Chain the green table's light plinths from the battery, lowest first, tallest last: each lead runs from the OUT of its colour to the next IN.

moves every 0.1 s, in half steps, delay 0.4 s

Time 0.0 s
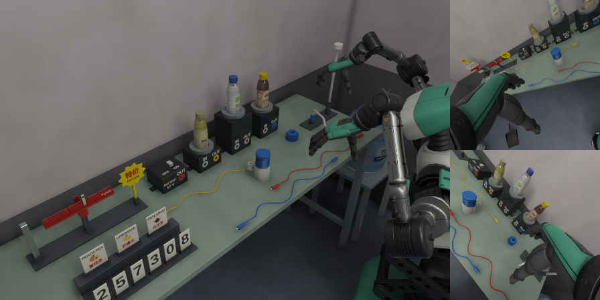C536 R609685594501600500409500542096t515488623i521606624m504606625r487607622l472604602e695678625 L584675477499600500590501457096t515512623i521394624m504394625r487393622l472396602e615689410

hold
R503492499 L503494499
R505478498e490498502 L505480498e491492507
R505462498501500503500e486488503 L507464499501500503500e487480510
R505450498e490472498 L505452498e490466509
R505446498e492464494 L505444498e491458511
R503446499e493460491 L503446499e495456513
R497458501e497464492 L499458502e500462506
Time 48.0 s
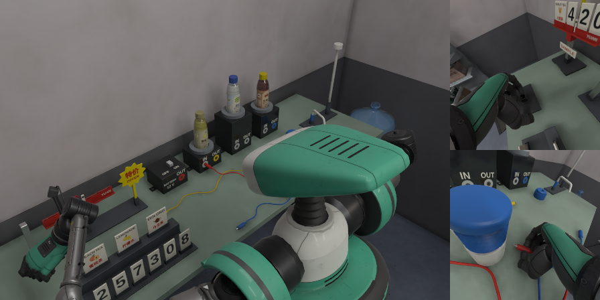C536 R557762552469594511533500595001t518534606i519557608m506543571r490540562l479539556e637683494 L390714407479595521571500570014t518474606i517432608m506457574r490460566l479461560e442678334

R499472497498500499500
R499446493497502501500m500501499r499501499l500501499
R500432474497506503500
R497432449494508504500
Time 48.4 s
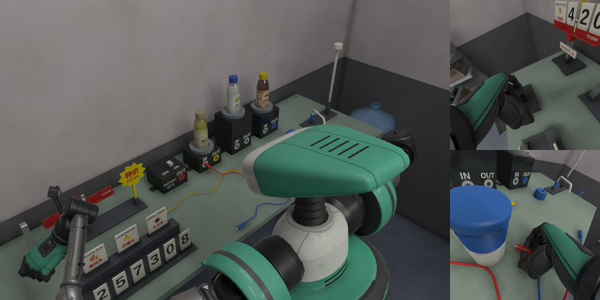C536 R557762552469594511533500595001t518534606i519557608m506543567r491540559l479540554e637683494 L390714407479595521571500570014t518474606i517432608m506457574r490460566l479461560e442678334

R493452423491510505500t500503498r500501499
R488478404489510506500t500504498i501495497m500500499
R470494399489510506500t500505498i501494497m500500498r500501499l500501499
R453500405488512508500t500505497i501493496r500501498
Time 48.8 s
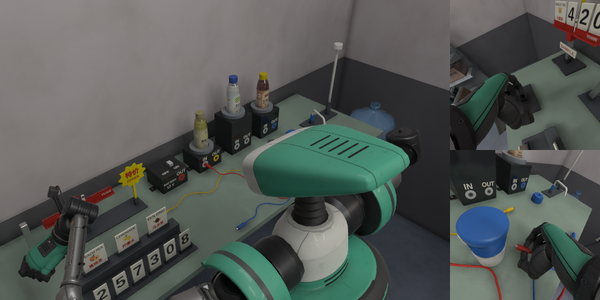C536 R557751549468594510535502594002t518534606i518557608m506544565r490541558l479541553e641679491 L390714407479595521571500570014t518474606i517432608m506457574r490460566l479461560e442678334

R430502417488512508500t500506497l500501499
R414502432489512506500t501507496i502492495m500501499
R403502441489512506500t501505497i502493496l500500499
R401502446489512506500t501506497e396550552
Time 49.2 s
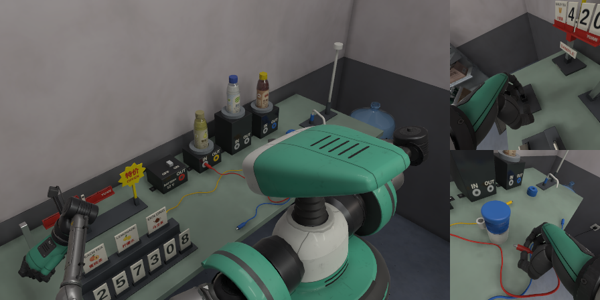C536 R552746529464593506542510590002t518534606i518557608m507544564r490542557l478541552e640679491 L390714407479595521571500570014t518474606i517432608m506457574r490460566l479461560e442678334

R402500449489510506500i501492496
R401500451489510506500t500505498i500493497
R399502456488510508500t500506497i500492496
R397500471490512509500
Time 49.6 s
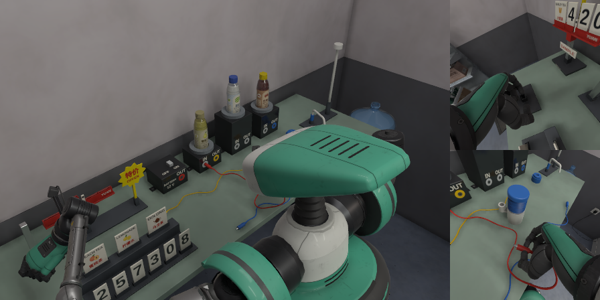C536 R534746514460592502549520585002t518534606i520557608m507545563r490543556l478542551e622690503 L390714407479595521571500570014t518474606i517432608m506457574r490460566l479461560e442678334

R397500498490512509500
R399500525488512508500
R407500546489512506500
R417500559491510507500
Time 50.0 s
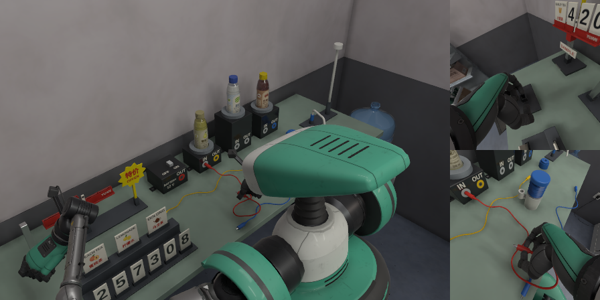C536 R512746504456590498555529578002t518534606i518556608m507545563r490543556l478542551e598699508 L390714407479595521571500570014t518474606i517432608m506457574r490460566l479461560e442678334

R429502562492508508500
R440506557492508508500
R450512548493508506500
R462520539495508507500
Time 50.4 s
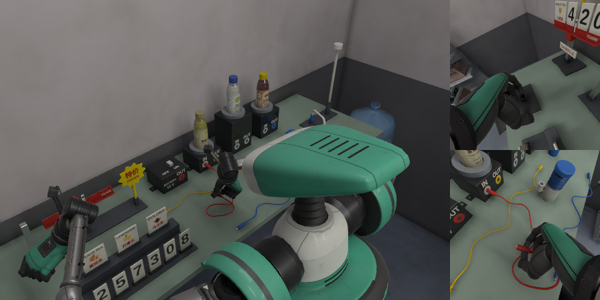C536 R491746510452587495560538570002t518534606i518556608m507545563r490543556l478542551e581701507 L390714407479595521571500570014t518474606i517432608m506457574r490460566l479461560e442678334

R477528523496508505500
R491530511497506503500
R500520506t501505498i501493496
Rt501503499i501495497
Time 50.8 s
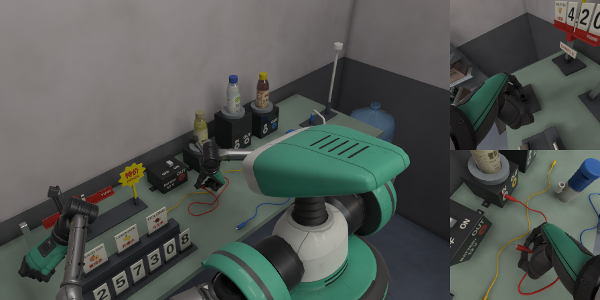C536 R478748520448585492563544564002t518534606i518556608m507545563r490543556l478542551e571701505 L390714407479595521571500570014t518474606i517432608m506457574r490460566l479461560e442678334

Rt501502499i501496498m500499501l501500501
Rr500500501
Rm500499502l501499501
Rr500500501
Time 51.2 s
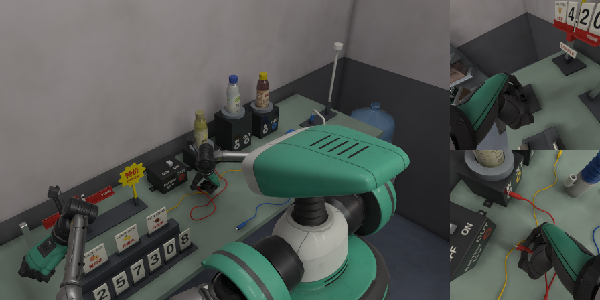C536 R476753523446584492564547561002t518534606i518556608m507545563r490543556l478542551e570702504 L390714407479595521571500570014t518474606i517432608m506457574r490460566l479461560e442678334

hold
hold
hold
hold
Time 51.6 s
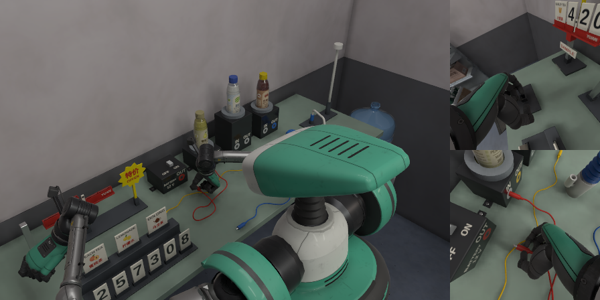C536 R476753523446584492564547561002t518534606i519557608m507544564r490543557l478541552e570702504 L390714407479595521571500570014t518474606i517432608m506457574r490460566l479461560e442678334

hold
hold
hold
hold
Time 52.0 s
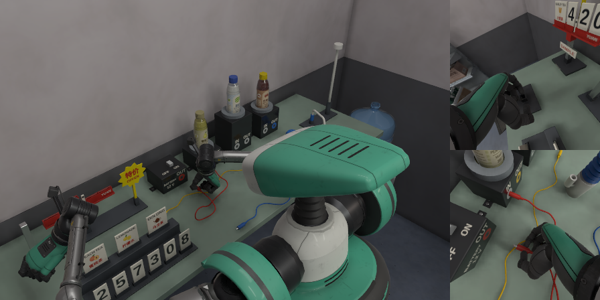C536 R476753523446584492564547561002t518534606i519557608m507544565r490543557l479541552e570702504 L390714407479595521571500570014t518474606i517432608m506457574r490460566l479461560e442678334

hold
hold
R486500514
R471502527498502499500
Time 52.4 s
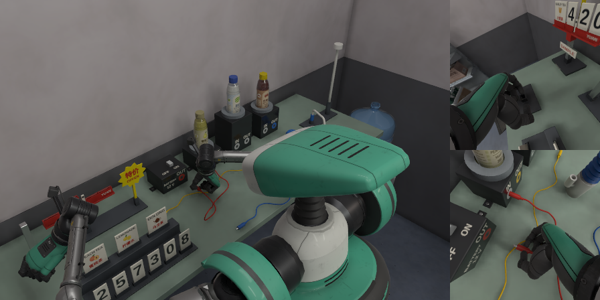C536 R476753523446584493564547561002t518534606i519557608m507544565r490543557l479541552e570702504 L390714407479595521571500570014t518474606i517432608m506457574r490460566l479461560e442678334

R465502531
R468504530499500497500t500503498i501495497
R473502530498500499500t500504498i501494497m500501499
R477500525t500505498i501494496r500500499l500501500
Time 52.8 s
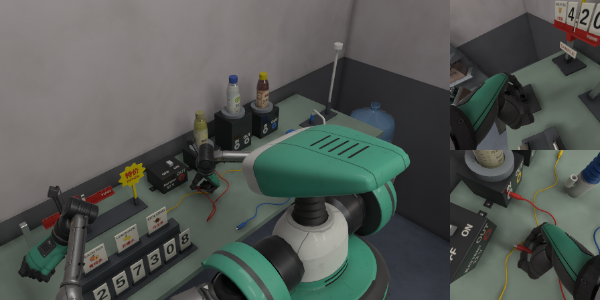C536 R474753525446584492564547561002t518534606i519557608m507544565r490543557l479541552e567702503 L390714407479595521571500570014t518474606i517432608m506457574r490460566l479461560e442678334

R483500519t500504498m500501498l500501499
R488498512t500502499i500496498m500500499
R492498510m500499500l501500500
R492498508i501496498m500499501r500500501l500499501
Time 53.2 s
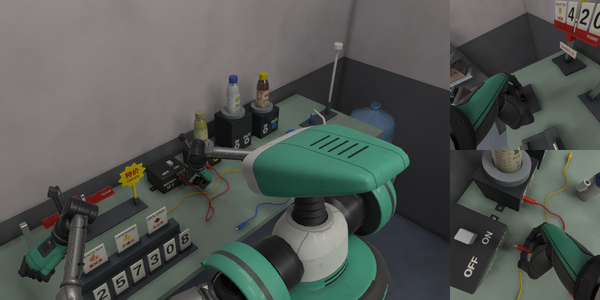C536 R467754531447584491565547560002t518534606i519557608m507545564r490543557l479541552e558700500 L390714407479595521571500570014t518474606i517432608m506457574r490460566l479461560e442678334

R493500506m500500502
R495500507
hold
hold
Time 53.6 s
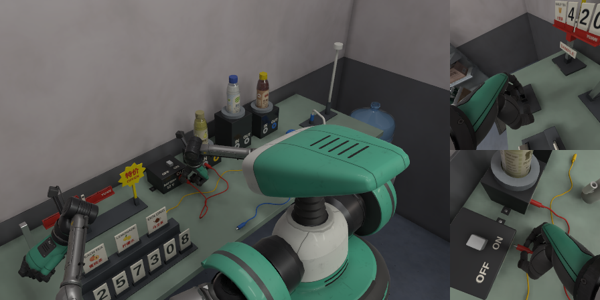C536 R464754534447584491565547560002t518534606i518557608m507545563r490542556l479542551e555699498 L390714407479595521571500570014t518474606i517432608m506457574r490460566l479461560e442678334

Rt501503498i501494497m500500499
Rt501504498i501494496r500500499l501501499
Rt501505498i501493496m500500498
Rt501506498i501492496r499501499
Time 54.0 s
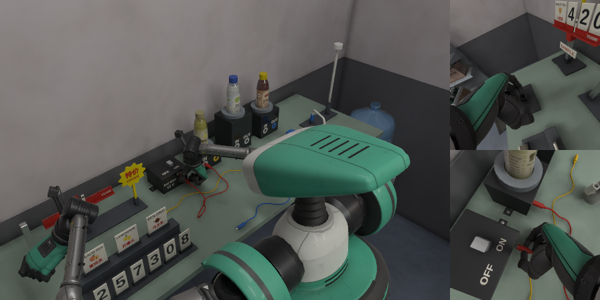C536 R464754535447584491565547560002t518534606i519557608m507545565r490542557l478541552e554698498 L390714407479595521571500570014t518474606i517432608m506457574r490460566l479461560e442678334

Rt501507497
hold
Rt501510495i502490494
R497498501t502519489i504482487m500500501r500499501l500499501
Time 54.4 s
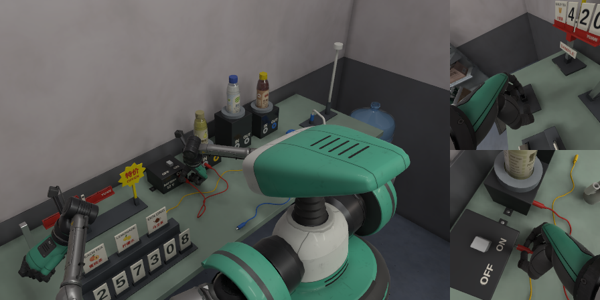C536 R464754535447584491565547560002t518534606i518556608m507545563r490543557l479542551e554698498 L390714407479595521571500570014t518474606i517432608m506457574r490460566l479461560e442678334

R495498502t505528480i507474478
R493498501i507474478r501500500
R492498503t505528479i507473477m500500499r500501499l500501499
R493498506t504527480
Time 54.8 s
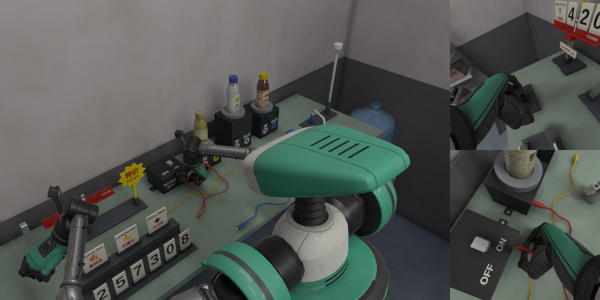C536 R464754535447584492565547560001t517535606i519556608m507545563r490543557l478542551e554698498 L390714407479595521571500570014t518474606i517432608m506457574r490460566l479461560e442678334

R492496508
R490496509
R487496510
R487496510
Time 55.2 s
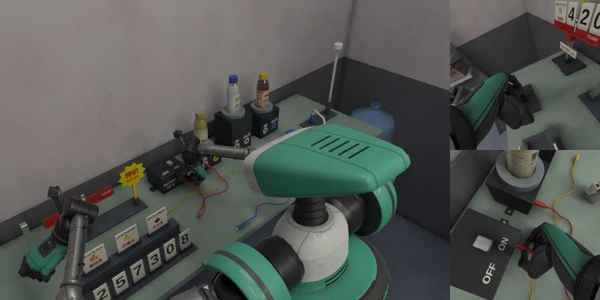C536 R463754535447584491565547559000t518536605i518557608m507545563r490543557l478542551e553698497 L390714407479595521571500570014t518474606i517432608m506457574r490460566l479461560e442678334

R487498510500500500500
hold
hold
hold
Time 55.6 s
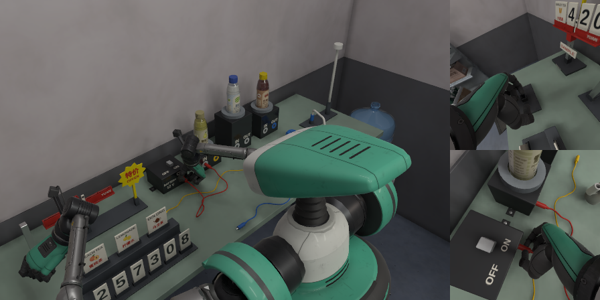C536 R462754536447584491565547559000t517537605i518557608m507545563r490543556l478542551e551697496 L390713407479595521571500570014t518474606i517432608m506457574r490460566l479461560e442678334

R495498502
R499498497
R502498494
R503498493
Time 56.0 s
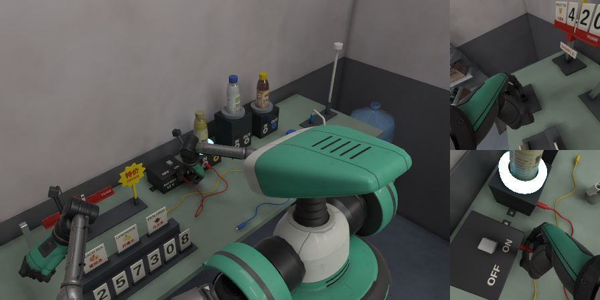C536 R462754536447584492566547559000t516537605i518558608m507545563r490543556l478542551e550697496 L390713407479595521571500570014t518474606i517432608m506457574r490460566l479461560e442678334

hold
hold
hold
Rt502515491i503483490 L517498481
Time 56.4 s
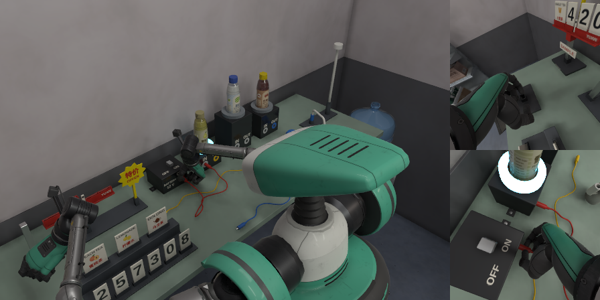C536 R462754536447584492565547559000t517537605i518557608m507545563r490543556l478542551e552697497 L389714407479595521571500570014t518474606i517432608m506457574r490460566l479461560e442678334

Rt499500500i500499500 L534498464
Rt500499500i500501500 L542498455
R502494496t500499500 L539498458
R518478492t500498499i500501499 L523500475
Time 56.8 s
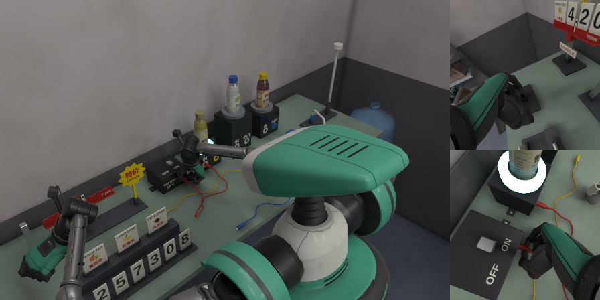C536 R462754536447584491565547559000t518537605i519557608m507545563r490543556l478542551e552697497 L391714406479595521571500570014t518474606i517432608m506457574r490460566l479461560e443678332

R537456485t500497500i500501499 L508500490
R549446470t500492502i499508499m500499504r500498503l501498502
R558442455t500492501m500498507r500499503l500499503
R561444441m500499509r500498507l501498506
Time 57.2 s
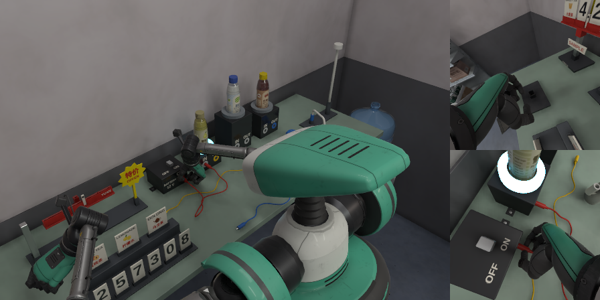C536 R463752535447584491565547559002t518535606i518560609m507545563r490543556l478542551e554697498 L398714398479595521571500570014t518474606i517432608m506457574r490460566l479461560e447678324

R560444434l500500504
R559446431m500501504r500500504l500500502
R559446431r500500502l500500502
R561446432m500500502r500500502e546474515
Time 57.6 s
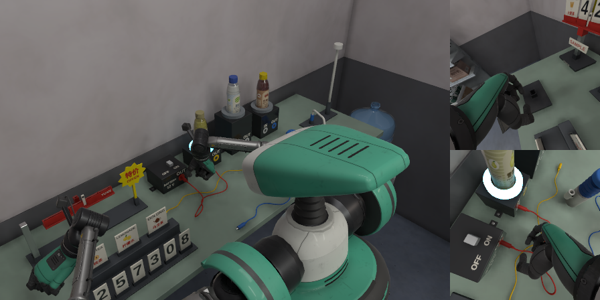C536 R475740526446584492565547560013t518527606i517568608m507543569r490541560l478540554e568696505 L398714398479595521571500570014t518474606i517432608m506457574r490460566l479461560e447678324

R561446432e545450516
R558448433l501500501e540436514
R555450436e537432509
R550454443e533436505
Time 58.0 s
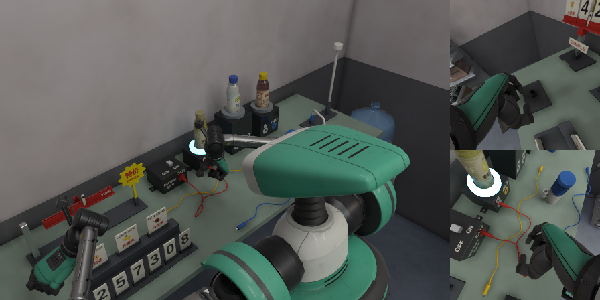C536 R488729512446584492565547560015t518526606i517568608m507544574r490541565l478540558e579693508 L398714398479595521571500570014t518474606i517432608m506457574r490460566l479461560e447678324

R542460450l500499501e525446502
R526478469e517466501
Re506488500
R501498498
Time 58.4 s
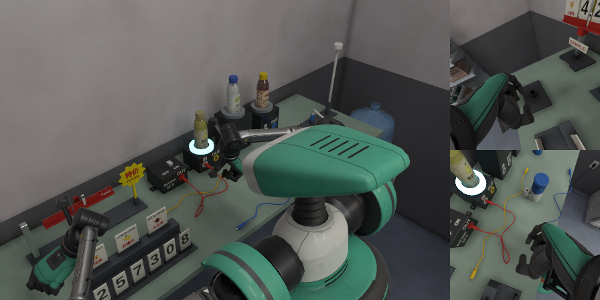C536 R500718499446584492565547560015t518526606i517568608m507543574r490541566l479540559e588679511 L398713398479595521571500570014t518474606i517432608m506457574r490460566l479461560e447678324

hold
hold
hold
hold
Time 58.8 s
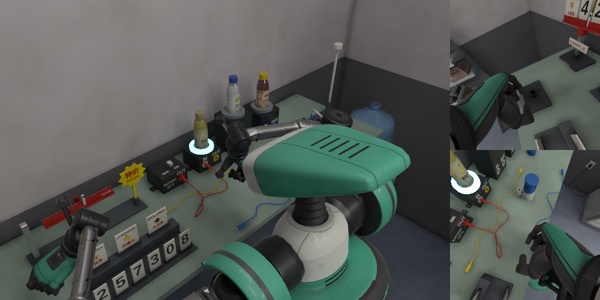C536 R503715495447584492565547559015t518526606i517568608m507543574r490541566l478539560e590676511 L398714398479595521571500570014t518474606i517432608m506457574r490460566l479461560e447678324

L500498500
hold
hold
hold
B500498500
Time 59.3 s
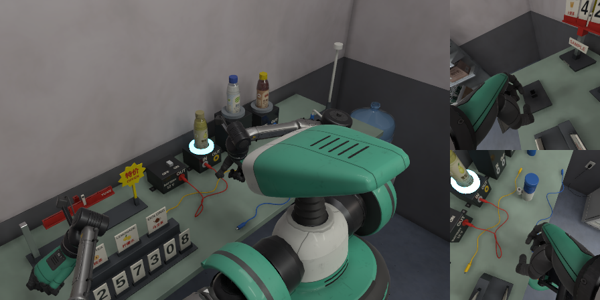C536 R503715495447584492565547559015t518526606i517568608m507543574r490541566l478539560e590675511 L398713398479595521571500570014t518474606i517432608m506457574r490460566l479461560e447678324

B501493500
B502485500
B502477500
B503470500
B504463500
B504456500
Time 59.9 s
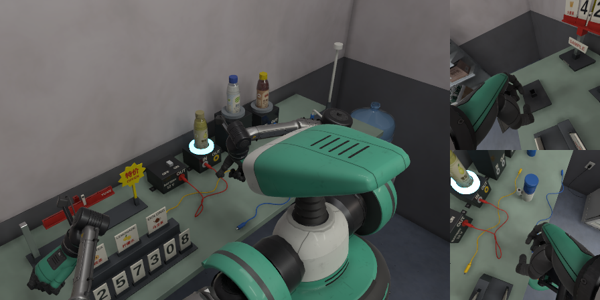C536 R504715496447585492566546560015t518526606i517568608m507543574r490541566l478539560e591675513 L400714400479595522571500570014t518474606i517432608m506457574r490460566l479461560e449678326

B505450500
B506445500
B506440500
B506436500
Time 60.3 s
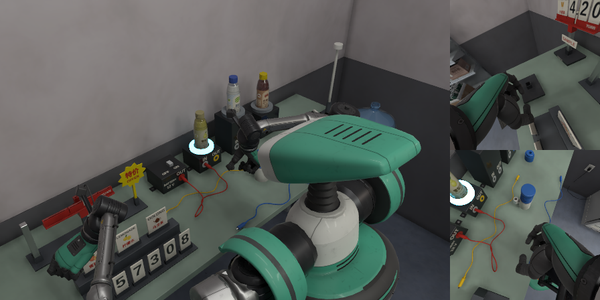C536 R515715508447585492566547559015t518526606i517568608m507543574r490541566l478539560e602675525 L410714412479595521571500570014t518474606i517432608m506457574r490460566l479461560e459678338

B507433499
B507431499
B507429500
B507428500
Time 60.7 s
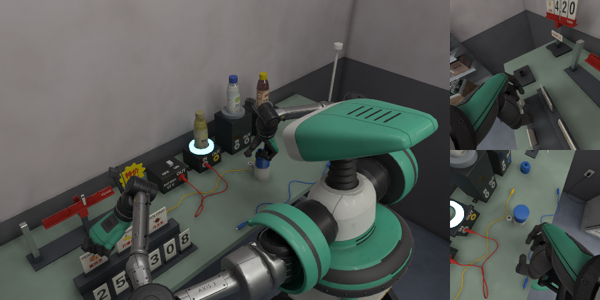C536 R531715528447585492565547559015t518526606i517568608m507543574r490541566l478539560e618675544 L427714431479595521571500570014t518474606i517432608m506457574r490460566l479461560e476678357

R502500501 B507429500
B507431500
B507433500
B507435500
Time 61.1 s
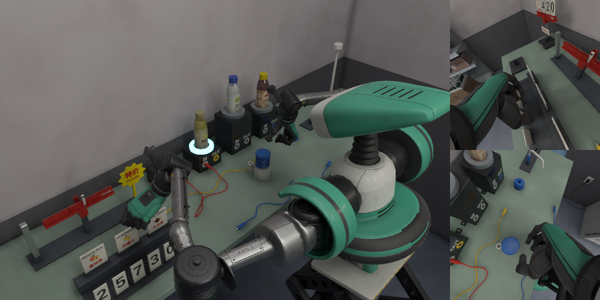C536 R551715551447585492566547559015t518526606i517568608m507543574r490541566l478539560e638675567 L447714455479595521571500570014t518474606i517432608m506457574r490460566l479461560e496678381

B506439500
B506444500
B505450499
B505456500
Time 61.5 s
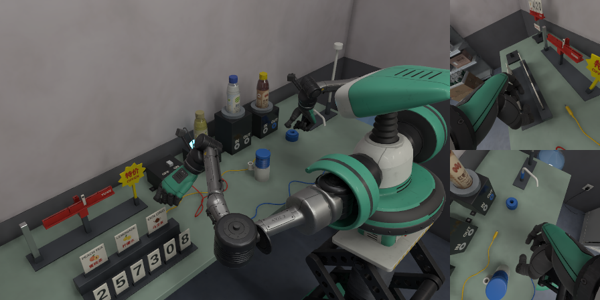C536 R571715574447584492565547559015t518526606i517568608m507543574r490541566l478539560e657676590 L466713477479595521571500570014t518474606i517432608m506457574r490460566l479461560e515678403

B504462500
B503469500
B502476500
B502484500
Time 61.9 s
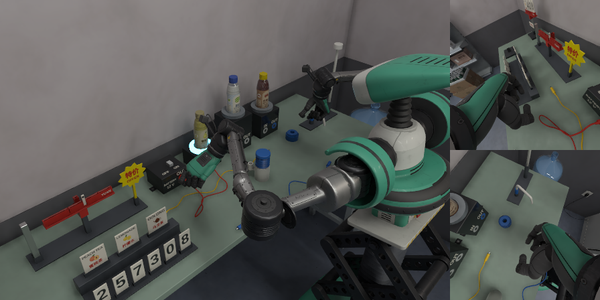C536 R586715591447584491565547559015t518526606i517568608m507543574r490541566l478539560e672676607 L481713495479595521572500570014t518474606i517432608m506457574r490460566l479461560e529678420

B501492500
hold
hold
hold
